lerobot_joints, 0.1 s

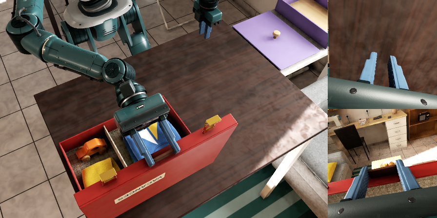R joints 90 26 -85 55 -151 37 61, 810 -237 353, 96 -6 -27, -6 -100 0, 50. L joints 93 63 -102 124 86 -82 -30, 367 247 139, 0 0 -100, 100 -2 0, 22. Torso joints 394. Base. Camera 1062 -400 924, -49 33 -81, 55 83 0
{"right_j1.pos": 89.6, "right_j2.pos": 26.2, "right_j3.pos": -84.8, "right_j4.pos": 54.7, "right_j5.pos": -151.1, "right_j6.pos": 37.2, "right_j7.pos": 61.1, "right_grip.pos": 45, "left_j1.pos": 92.9, "left_j2.pos": 63.2, "left_j3.pos": -102.0, "left_j4.pos": 124.5, "left_j5.pos": 85.5, "left_j6.pos": -81.7, "left_j7.pos": -30.0, "left_grip.pos": 20, "t1.pos": 393.9, "forward.pos": 0.0, "left.pos": 0.0, "turn_left.pos": 0.0}

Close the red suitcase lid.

{"right_j1.pos": 90.0, "right_j2.pos": 30.0, "right_j3.pos": -84.5, "right_j4.pos": 62.7, "right_j5.pos": -150.7, "right_j6.pos": 41.8, "right_j7.pos": 61.6, "right_grip.pos": 39, "left_j1.pos": 92.9, "left_j2.pos": 63.3, "left_j3.pos": -102.0, "left_j4.pos": 124.5, "left_j5.pos": 85.5, "left_j6.pos": -81.7, "left_j7.pos": -30.0, "left_grip.pos": 20, "t1.pos": 393.8, "forward.pos": 0.0, "left.pos": 0.0, "turn_left.pos": 0.0}
